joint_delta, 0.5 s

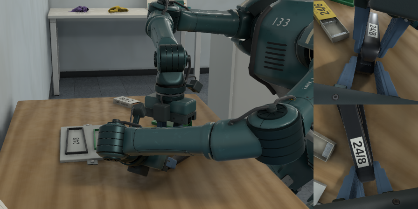R joints 97 -5 -102 82 -81 79 -140, 395 112 42, -1 0 -100, -71 71 1, 28. L joints 68 39 -82 74 -46 93 -103, 411 130 16, -60 -61 -51, -72 70 0, 33. Torso joints 247. Base. Camera 613 1060 445, -18 -94 -29, -98 19 1

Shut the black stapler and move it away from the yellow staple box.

R499502500502498497497490 L498500502499503501497519 B500500500
